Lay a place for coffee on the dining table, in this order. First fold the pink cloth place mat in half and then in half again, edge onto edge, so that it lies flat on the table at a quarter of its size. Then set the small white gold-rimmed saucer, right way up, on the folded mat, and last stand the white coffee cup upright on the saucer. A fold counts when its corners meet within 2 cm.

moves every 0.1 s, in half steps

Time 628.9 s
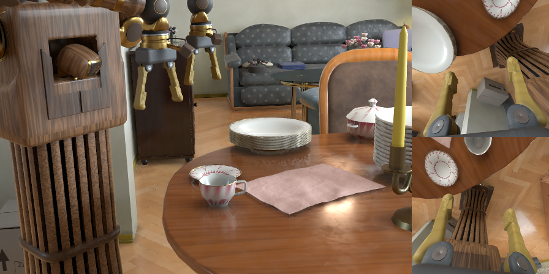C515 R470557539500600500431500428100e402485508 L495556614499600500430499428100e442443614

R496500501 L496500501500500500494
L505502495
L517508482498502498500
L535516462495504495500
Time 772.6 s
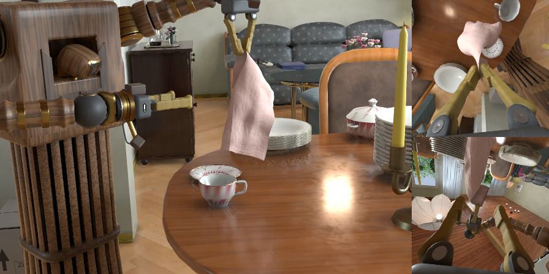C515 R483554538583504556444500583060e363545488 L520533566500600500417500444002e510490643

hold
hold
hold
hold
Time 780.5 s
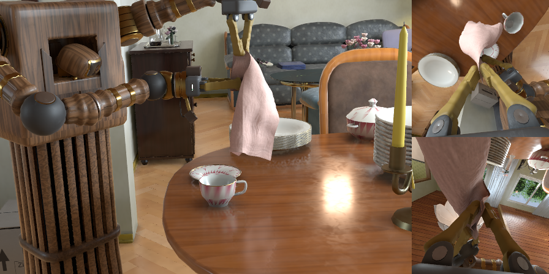C515 R519550566600500495505500600002e407553519 L520533564500600500438500421002e509489641

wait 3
R496498501496498503500 L498498502496496501500
R496498499493498506500 L499496504495492503500
R495496495488494511500 L499496504489486508500
R494494493482492514500 L501494506486478513500
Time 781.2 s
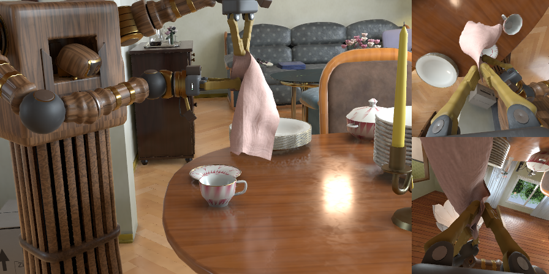C515 R519550565600502496504503600002e408551517 L520533564499600498441498420002e509490642

R494492489475488519500 L503494505481470518500
R493490485468484523500 L506492507476462523500
R492488481463482528500 L506492507473458528500
R490486482459482529500 L504494509471456530500
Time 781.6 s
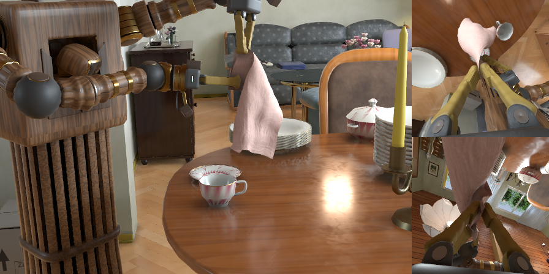C515 R518549563599513502496517598002e408540511 L521532565489598486457483411002e510492648

R492484479457482529500 L504494509472456532500
R492484479457482529500 L504496507472456534500e509542525
R494482479457482529500 L504496507475458538500
R494482479457482529500 L504498507475458538500
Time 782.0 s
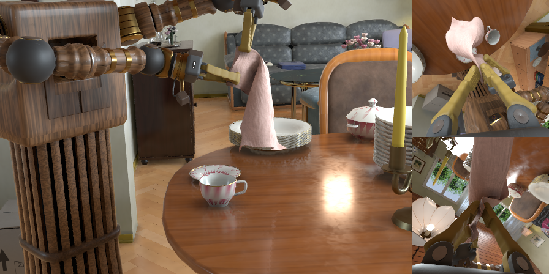C515 R517547560596526506484535592002e409521506 L522531565479593470480466408002e511497657

R494482479457482529500 L502498508473460540500
R494482481457482529500 L502498508474462542500
R494480481457482529500 L499498506474464542500
R496478480457482527500 L499500506474468544500
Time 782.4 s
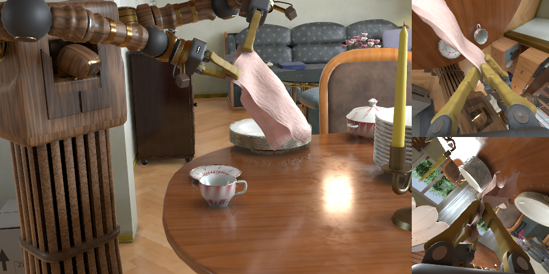C515 R517545556590542508469552580002e409500508 L523531566468582453508452412002e511502665

R496478480455482528500 L499502504474470544500
R496478482454484526500 L499502504473470546500
R497476484454484526500 L499502504473472546500
R497476484454484524500 L498502502471476547500
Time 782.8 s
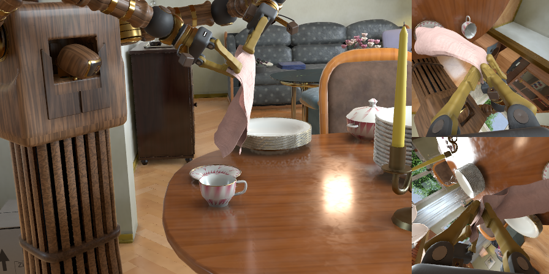C515 R517541553582557503453565560002e409481518 L523532566459564435537446424002e510508673

R497474486454484524500 L496502503471478547500
R497474486453484522500 L496504501469482547500e504550499
R500476488455486521500 L496504501468484545500
R498478490455486519500 L496504499468486545500
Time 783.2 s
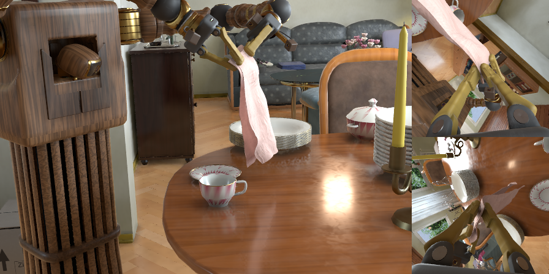C515 R518537550575566494441571539002e409472528 L523533566453541422558447438002e508514678

R498480492461488518500 L496504499471490539500
R499482494466490515500 L496502499476492533500
R497486496474492511500 L496500501480494524500
R498490498481494508500 L496500501487496517500
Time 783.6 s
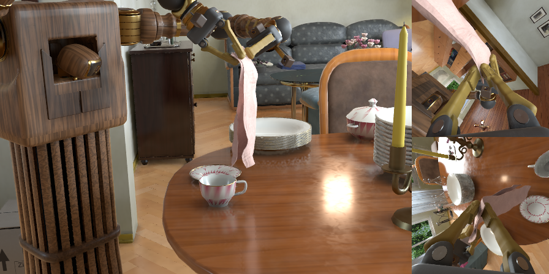C515 R518534548569571485433571521002e410471533 L522533566452520415570451448002e507519680

L496500501492498510500
R496496501
L496498503
hold
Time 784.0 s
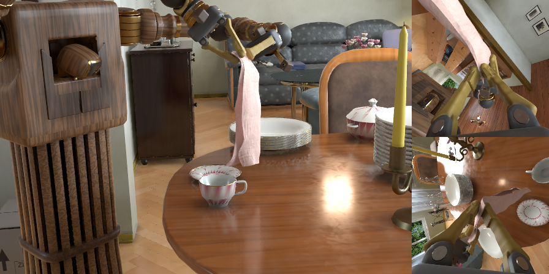C515 R519533548568571483431570517002e411471534 L522534565451515414573452451002e507520680

hold
hold
hold
hold
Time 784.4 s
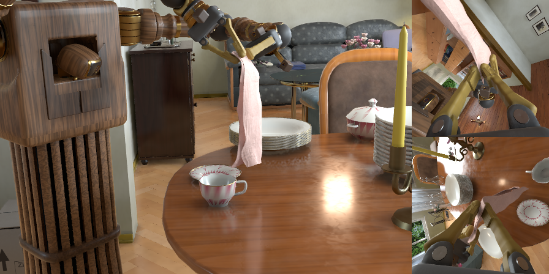C515 R519534548568571483431570517002e411471534 L522534565451515414573452451002e507520680

hold
hold
hold
hold
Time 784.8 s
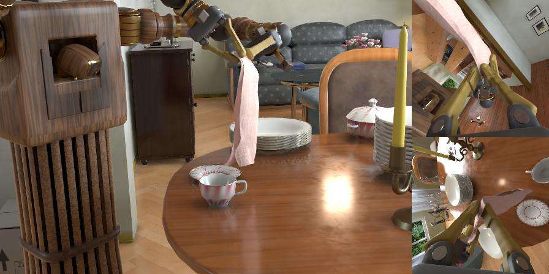C515 R519534548568571483431570517002e411471534 L522534565451515414573452451002e507520680

hold
hold
hold
hold
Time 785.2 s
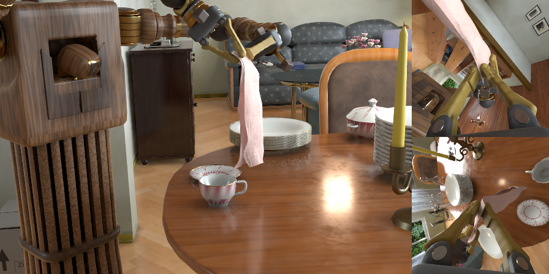C515 R519534548568571483431570517002e411471534 L522534565451515414573452451002e507520680

hold
hold
hold
hold
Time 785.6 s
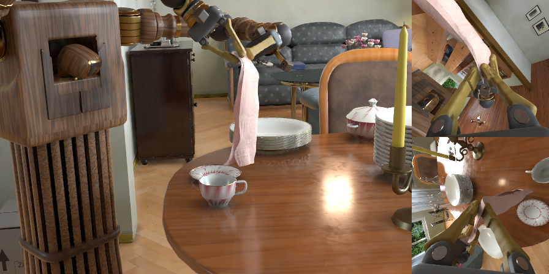C515 R519534548568571483431570517002e411471534 L522534565451515414573452451002e507520680

Re516540476
R495500503e520562457
Re523584440
Re524598436
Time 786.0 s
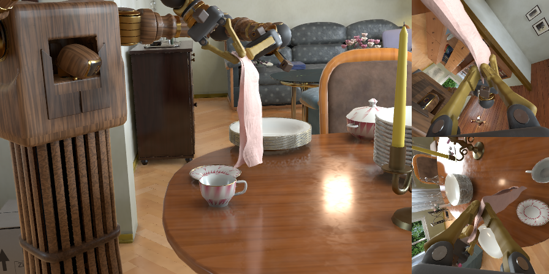C515 R519534548568571483431570517002e412475529 L522534566451515414573452451002e507520680

Re525608440
Re525610450
Re525614460
R498500498e523608471
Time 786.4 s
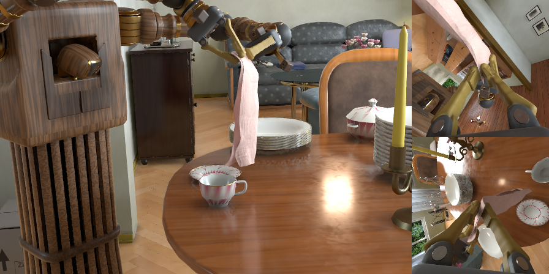C515 R518534548568571484431570517002e414488521 L522534566451515414573452450002e507520681

R498502498498502498500e520582486 L496502503
R498506498497502496500 L496506503500500498500
R496514501 L496516503499500496500
R496522503499500494500 L498522502499500494500
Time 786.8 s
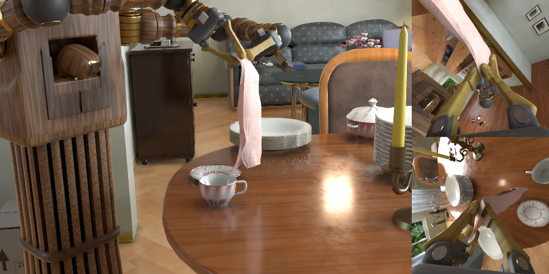C515 R519535548569570483432571517002e415496518 L522535565451516414572452451002e507520680

R498530500498500492500 L500530502498500492500
R500536500498500488500 L502536502498500490500
R502538502495500487500 L502540502498500488500
R504542501495500485500 L507542503497500484500
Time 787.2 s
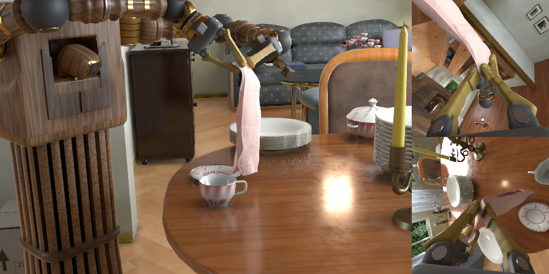C515 R519540548572567482435575516002e415500517 L523540565452517414570448451002e507522680

R510540500494500483500 L511542502496500482500
R516540497496500480500 L518540498496500480500
R524540495496500478500 L524540497494500481500
R527540494494500479500 L530538496494500479500
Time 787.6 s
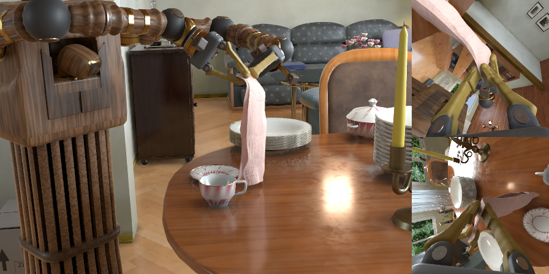C515 R522546547578559480443581514002e416505516 L525546565454519414564440452002e508523678

R529540494494500479500 L532540496494500479500
R531540494494500481500 L532540496496498478500
R531540494494500481500 L534542495496498478500
R533542491494500483500 L533540493496498478500
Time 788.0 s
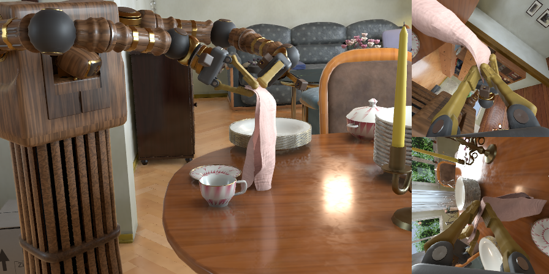C515 R526552546583551479451586512002e418512517 L530552564456521413558433454002e509525675

R535542493494500481500 L536542495496500478500
R537542490496500482500 L537542492496500478500e513536432
R537544490496500482500 L540542494496500478500
R539542490496500482500 L541542492494500479500
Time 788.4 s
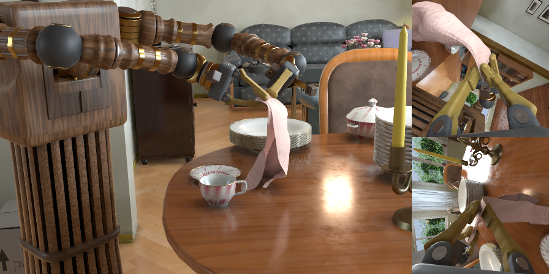C515 R533559545588542478459591510002e419519520 L536559562458524412550426456002e510529670

R541542490494500483500 L544544493494500479500
R543542489494500483500 L543544491494500479500
R543544489495500485500 L543544491496500478500
R539542490497500486500 L541540492496498478500
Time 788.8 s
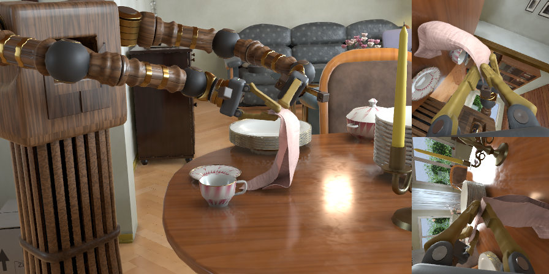C515 R540565543591534477467594508002e422528526 L543566560461526412542419458002e511533663

R535536491498500488500 L538536494496498480500
R527528492498500490500 L530528496497498484500
R517520494496500493500 L520520498498500488500
R507512496 L512512500
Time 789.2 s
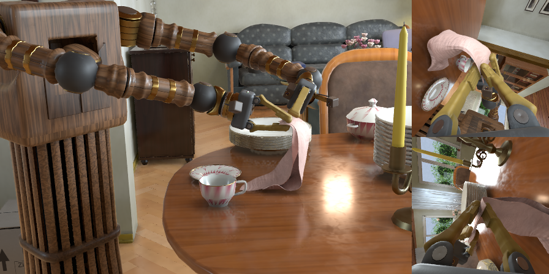C515 R546571541593528477473596507002e424534534 L550572559464527411534415460002e511535657

hold
R496500501500500498500
hold
R492496502
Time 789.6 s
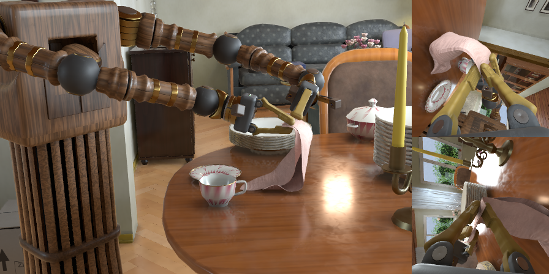C515 R548573541594526477474596506002e424535536 L551573558464528411532414460002e511536655

hold
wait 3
R490490502500500502500 L491492504500500502500
R486484503501500506500 L487484507501500506500
R478472504502500512500e503484493 L479472508503500514500
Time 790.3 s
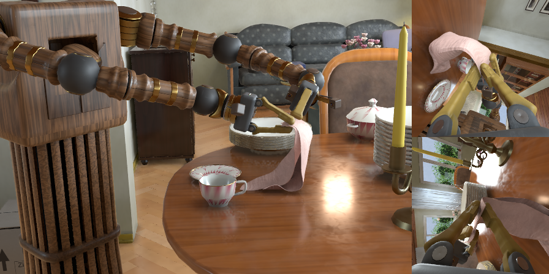C515 R548573541594527477474596506002e424534535 L551573558464528411532414460002e511535655

R471460508504500518500 L472460512504500520500
R462448512507500525500 L462446514508500529500
R454436513508500531500 L457436517509500535500
R448432517509500535500 L451430518510500537500
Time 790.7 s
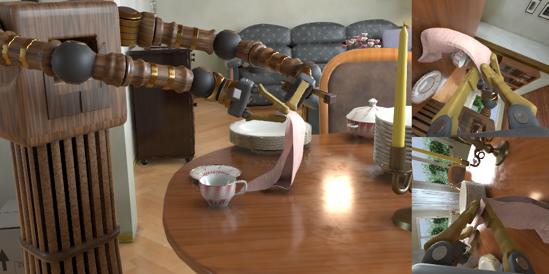C515 R543565542590538478463593509002e423526529 L547566559460526412544421457002e511532660

R446432517507500535500 L449428519510500539500
R446436517507500533500 L449434519510500537500
R447440519506500531500 L449438519509500535500
R446444517506500529500 L449442519508500531500
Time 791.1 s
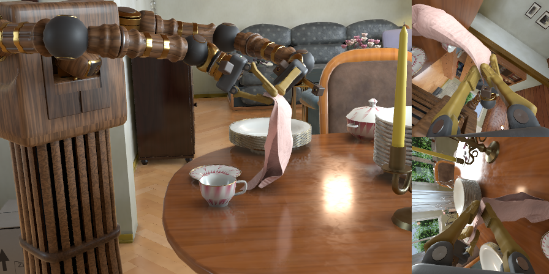C515 R537556544583552479450586512002e422513524 L541557561457522413557431454002e511527667

R447446519506500527500 L447444519508500531500e499494506
R445448519507500525500 L449446519506500529500
R447452519507500523500 L449450521506500527500
R448458517506500521500 L451456518505500524500
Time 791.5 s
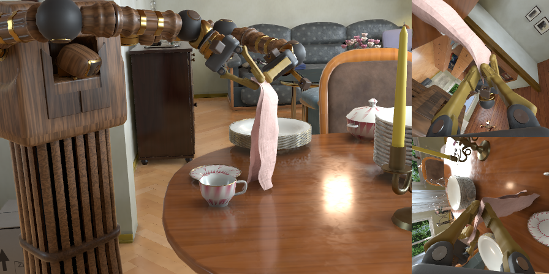C515 R529547547574564481438577516002e420504522 L532548564453518413568445452002e509525673

R450464516504500518500e495490495 L453462518504500520500
R454474515502500512500 L457474517503500514500
R458486515502500508500 L458484517502502510500
R462494514 L462494516
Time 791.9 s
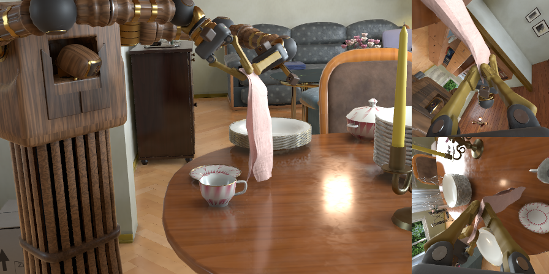C515 R522543549569570483432571517002e418500520 L526543566452516414572452451002e508523679

R464500511 L464500513
R467506511 L470506512
R473510509 L474510511500500500500
R481514508 L484514509
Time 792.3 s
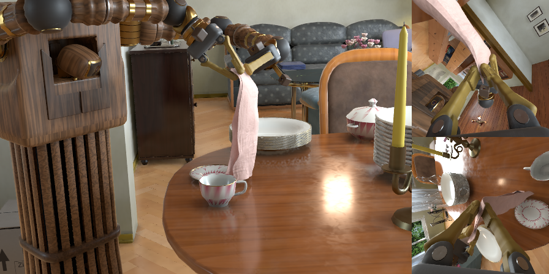C515 R517544550569570483432571517002e416500518 L521544568451515414573453450002e506523682

R489516504 L491516506
R496520503 L499518504
R502522500 L502522502
R506522499 L506522501
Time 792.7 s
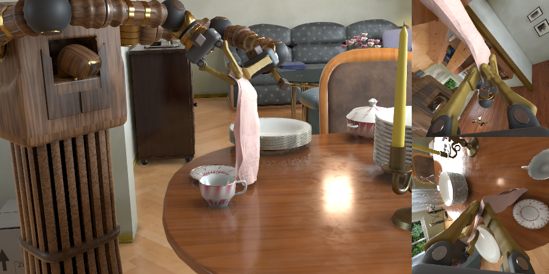C515 R517547550569571483431571517002e416501518 L521546568451515414573452450002e506524682

R510522498 L510522500
R516520497 L518520498500500498500
R524518495500500498500 L524518497
R533514493 L534514495499500496500
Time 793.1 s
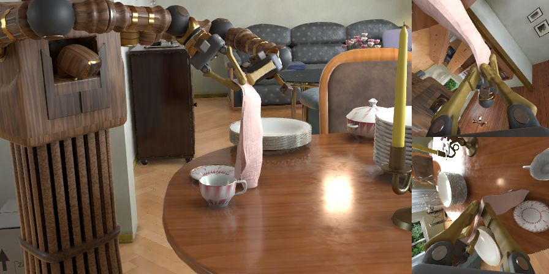C515 R520550550569571483431571517002e417503519 L523550567451515414572452450002e507525679

R541512492499500496500 L544512493499500494500
R545510489497500495500 L547510490498500492500
R545510489497500495500 L547510490498500490500
R545508489496500493500 L547508490498500490500
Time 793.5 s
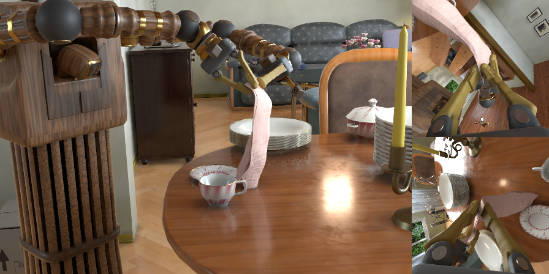C515 R527552548570569482433572516002e420506523 L530552565451516414570449450002e509526674

R543508491498500492500 L545506491498498490500
R541508490498500492500 L545506491498498488500
R539508490498500492500 L543506491498498488500
R537506492498500490500 L542508494497500486500
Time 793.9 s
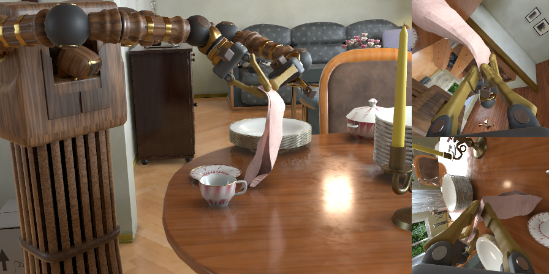C515 R534554546573566482436575516002e423509527 L538554564453518414568445452002e511527668

R533506493496500491500 L536508495497500486500
R527510494496500489500 L530510496497500484500
R523512493495500487500 L524512497496500482500
R519518494497500484500 L520516498494500481500
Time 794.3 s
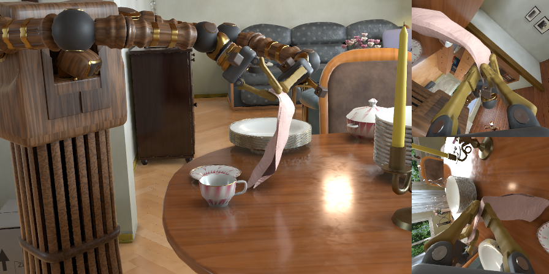C515 R540555545576562481440579514002e425512531 L544555562454520413563439452002e512528663

R515522495496500482500 L520522498494500479500
R514528497496500478500 L518528498493500477500
R511530496493500477500 L516532499495500475500
R511536496493500475500 L514536499494500473500
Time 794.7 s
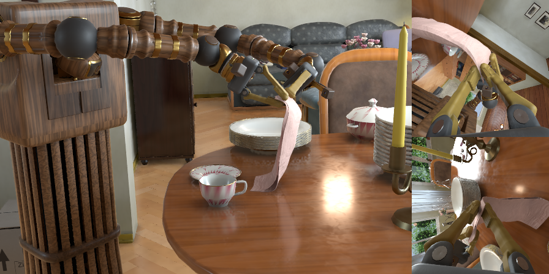C515 R544559544582553480448585513002e426516533 L547559561456522413555430454002e512529660

R509540496492502473500 L512538500494498471500
R505544497492502469500 L510542500492498469500
R504544499492500469500 L506544501491500467500e496536450
R500540500492500471500 L503542504492500469500
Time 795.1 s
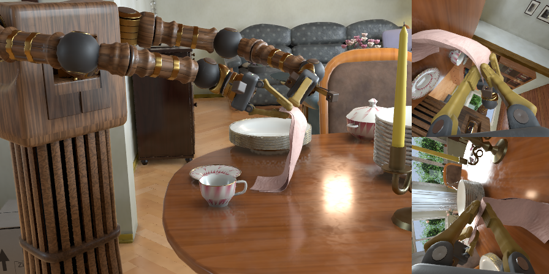C515 R546566543589539477462592509002e426524534 L550566561460525412544421458002e512532658

R496536501493500475500 L501538504494500473500
R495528503496500478500 L499528504496498480500
R493518504497500484500 L497518505497500486500
R492510502 L495510505498500492500
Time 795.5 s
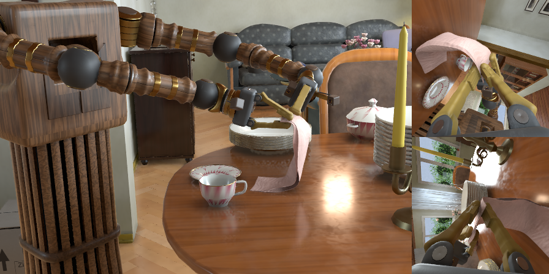C515 R547571543593528477473596507002e425532535 L551571560464527411534415460002e511535658

hold
hold
hold
hold
R492496502
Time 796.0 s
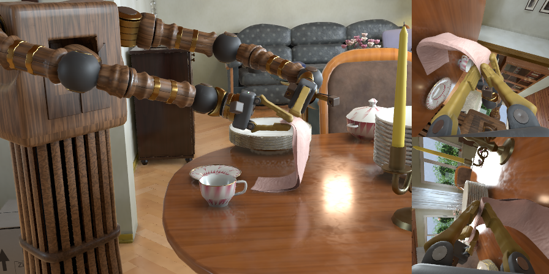C515 R547572543594526477475597506002e425533535 L551572561464528411532414460002e511535658

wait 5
R490492502500500502500 L493492504500500502500
R488486502501500506500 L489486504501500506500
R482476504502500512500 L483476506502500512500
R476466505504500518500 L477464509506500519500
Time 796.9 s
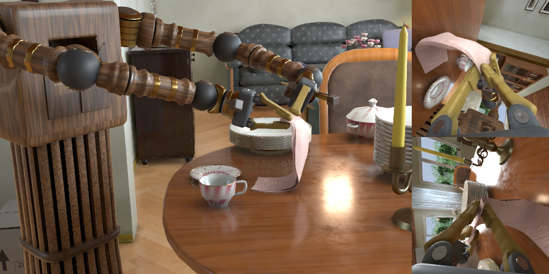C515 R547571543593528477473596507002e425531534 L550571561463527411534415460002e511534659

R469454508505500525500 L469452510508500527500
R461444510506500531500e500436482 L464442511509500535500
R455438511507500535500e498434482 L458436513510500539500
R452436514509500535500 L454434515510500539500
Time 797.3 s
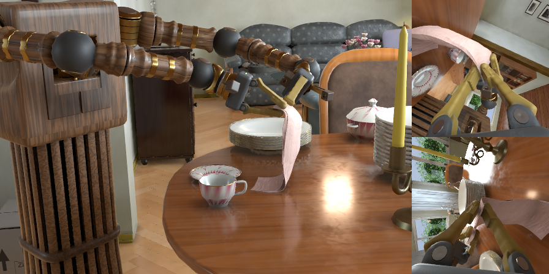C515 R542563544588542478459591510002e424521529 L546563562459525412548424456002e511531663

R448438515509500533500 L450436516510500537500
R446440515508500531500 L448438517509500533500
R444440515506500529500 L446438515506500531500
R442440514506500527500 L444438515506500529500
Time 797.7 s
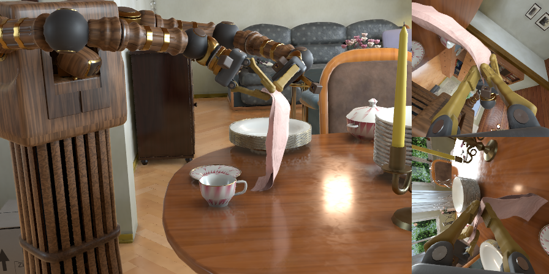C515 R535553546580556480445583514002e422510525 L539554563455521413561436453002e511526669

R438440515505500525500 L440438516506500529500
R436440517507500523500 L438440517508500527500e498492511
R434446515504500520500 L434444517507500525500
R432454516504500518500 L434452517504500520500
